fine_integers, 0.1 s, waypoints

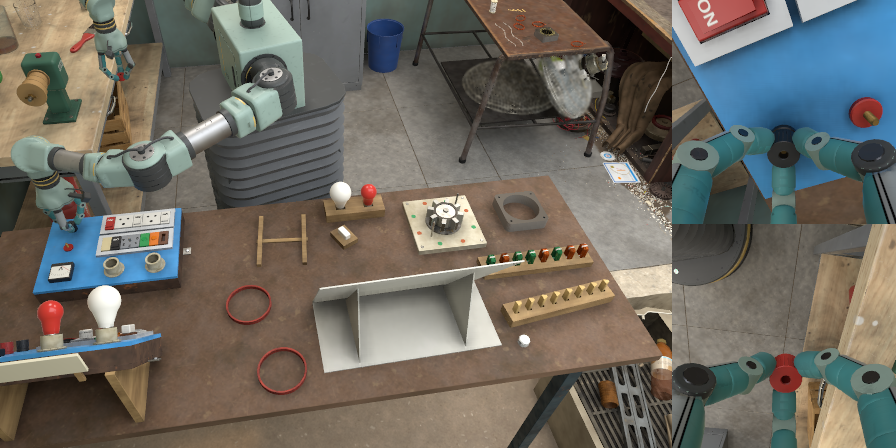R 390 -290 998, 0 1 -100, 79 -61 0, 17, tips 0 -15 146, 14 9 146, -14 9 146. L 626 180 874, 0 0 -100, 10 100 0, 16, tips 0 16 147, 14 -9 147, -14 -9 146. Base. Camera 378 1334 1903, -28 -62 -73, -91 41 1
39006,-29035,99801,-28167,-13808,-91,1663,0,-1528,14615,1443,872,14627,-1448,851,14581,62565,17964,87446,-1533,-31369,11,1650,0,1566,14663,1379,-854,14664,-1448,-865,14623,0,0,0

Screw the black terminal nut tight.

39005,-29083,99792,-28242,-13668,-140,230,100,-729,14267,42,69,13896,-348,392,14075,62561,17926,87548,-11240,-29302,-6,197,0,233,14035,-121,146,13664,35,14,13840,68,-41,-11
